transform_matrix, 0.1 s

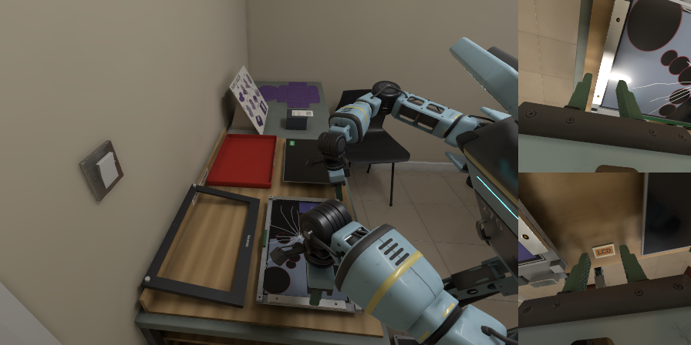R 480 -237 34, -25 0 -97, -1 -100 0, 46. L 601 188 96, 0 1 -100, 0 -100 -1, 38. Base. Camera 679 534 656, 9 -81 -57, -99 -10 -2
right matrix: 0.968 -0.009 -0.251 0.480 -0.009 -1.000 0.003 -0.237 -0.251 0.000 -0.968 0.034; gripper: 0.046
left matrix: 1.000 -0.003 -0.003 0.601 -0.003 -1.000 0.007 0.188 -0.003 -0.007 -1.000 0.096; gripper: 0.038
base: 0.000 0.000 0.000

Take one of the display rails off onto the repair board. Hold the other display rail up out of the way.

right matrix: 0.971 -0.009 -0.240 0.487 -0.010 -1.000 -0.002 -0.234 -0.240 0.005 -0.971 0.067
